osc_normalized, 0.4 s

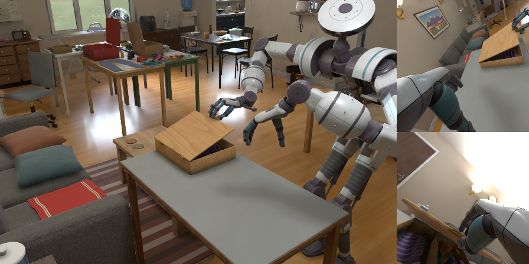R 607 -393 192, 77 3 -64, 63 8 77, 13, tips 21 41 153, 30 75 154, 6 75 155. L 678 208 304, 1 1 -100, -78 63 0, 112, tips 21 8 153, 30 -124 155, 6 -124 154. Base. Camera 1440 1294 915, -36 -84 -40, -91 41 -3

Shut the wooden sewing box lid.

[-0.075, -0.012, -0.217, 0.028, -0.106, -0.016, 0.79, 0.001, -0.004, 0.008, 0.000, 0.000, 0.000, 0.000, 0.000, 0.000, 0.000, 0.000, 0.000, 0.000, 0.000, 0.000, -0.88, 0.000, 0.000, 0.000, 0.000, 0.000, 0.000, 0.000, 0.000, 0.000, 0.000, 0.000, 0.000]
